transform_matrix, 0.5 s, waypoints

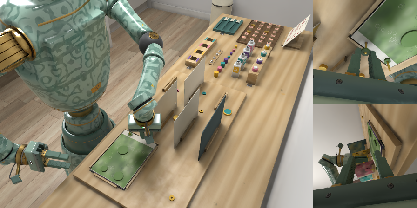R 281 -319 83, 89 42 -17, -15 -8 -99, 40. L 452 -80 70, -11 19 -98, -87 -50 0, 17. Base. Camera 820 -576 813, -39 61 -69, 86 52 -3
right matrix: 0.429 -0.149 0.891 0.281 -0.903 -0.077 0.422 -0.319 0.006 -0.986 -0.168 0.083; gripper: 0.040
left matrix: 0.487 -0.866 -0.112 0.452 -0.846 -0.500 0.186 -0.080 -0.217 0.004 -0.976 0.070; gripper: 0.017
base: 0.000 0.000 0.000

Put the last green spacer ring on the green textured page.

right matrix: 0.426 -0.145 0.893 0.281 -0.904 -0.080 0.419 -0.319 0.010 -0.986 -0.165 0.083
left matrix: 0.487 -0.866 -0.111 0.452 -0.846 -0.499 0.186 -0.080 -0.217 0.003 -0.976 0.046; gripper: 0.014
